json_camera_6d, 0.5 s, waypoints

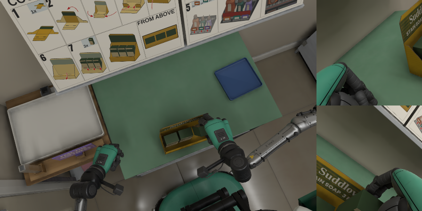R 164 81 941, -9 0 100, -31 -95 -3, 29, tips 15 23 124, 24 67 125, 7 67 126, -10 43 56, -22 42 51. L -138 184 1000, 28 16 95, -16 98 -12, 0, tips 21 -44 80, 18 -47 124, 6 -44 74, -10 -40 66, -23 -39 60. Base. Camera 1134, 0 -26 -97
{"right": {"position": [0.164, 0.081, 0.941], "rotation": [-0.947, 0.310, -0.088, -0.309, -0.951, -0.032], "gripper": 0.029, "thumb": [0.015, 0.023, 0.124], "index": [0.024, 0.067, 0.125], "middle": [0.007, 0.067, 0.126], "ring": [-0.010, 0.043, 0.056], "little": [-0.022, 0.042, 0.051]}, "left": {"position": [-0.138, 0.184, 1.000], "rotation": [0.946, 0.112, -0.304, -0.155, 0.980, -0.121], "gripper": 0.000, "thumb": [0.021, -0.044, 0.080], "index": [0.018, -0.047, 0.124], "middle": [0.006, -0.044, 0.074], "ring": [-0.010, -0.040, 0.066], "little": [-0.023, -0.039, 0.060]}, "base": [0.000, 0.000, 0.000]}

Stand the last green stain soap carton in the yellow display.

{"right": {"position": [0.167, 0.094, 0.998], "rotation": [-0.946, 0.314, -0.075, -0.314, -0.949, -0.018], "gripper": 0.014, "thumb": [0.016, 0.038, 0.121], "index": [0.023, 0.060, 0.124], "middle": [0.006, 0.059, 0.123], "ring": [-0.011, 0.042, 0.056], "little": [-0.022, 0.042, 0.051]}, "left": {"position": [-0.138, 0.184, 1.000], "rotation": [0.946, 0.112, -0.304, -0.155, 0.980, -0.121], "gripper": 0.000, "thumb": [0.021, -0.044, 0.081], "index": [0.017, -0.046, 0.124], "middle": [0.006, -0.043, 0.074], "ring": [-0.010, -0.040, 0.066], "little": [-0.023, -0.038, 0.060]}, "base": [0.000, 0.000, 0.000]}
